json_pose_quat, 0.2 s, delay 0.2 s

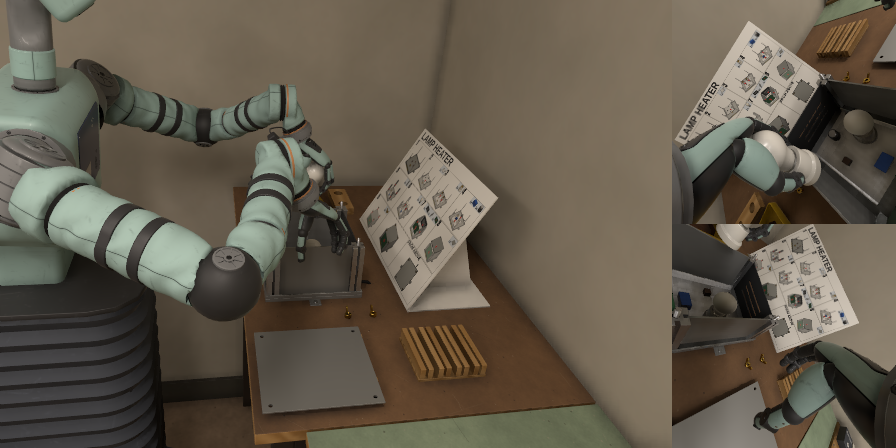R 483 -110 180, 0 -18 -98, 91 41 -8, 66, tips 13 0 104, 20 79 106, 6 79 105. L 513 165 186, -11 9 -99, -97 22 13, 27, tips 13 -18 104, 20 -59 105, 5 -57 105. Base. Camera 287 -994 708, 22 86 -46, 98 -20 8
{"right": {"position": [0.483, -0.110, 0.180], "rotation": [0.048, 0.538, 0.838, -0.077], "gripper": 0.066, "thumb": [0.013, 0.000, 0.104], "index": [0.020, 0.079, 0.106], "middle": [0.006, 0.079, 0.105]}, "left": {"position": [0.513, 0.165, 0.186], "rotation": [0.017, 0.622, -0.780, -0.069], "gripper": 0.027, "thumb": [0.013, -0.018, 0.104], "index": [0.020, -0.059, 0.105], "middle": [0.005, -0.057, 0.105]}, "base": [0.000, 0.000, 0.000]}

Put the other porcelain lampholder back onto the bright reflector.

{"right": {"position": [0.466, -0.213, 0.174], "rotation": [0.084, 0.422, 0.890, -0.150], "middle": [0.005, 0.080, 0.105]}, "left": {"position": [0.514, 0.126, 0.127], "rotation": [0.023, 0.648, -0.755, -0.094], "gripper": 0.013, "thumb": [0.015, -0.040, 0.098], "index": [0.018, -0.048, 0.102], "middle": [0.005, -0.048, 0.101]}}
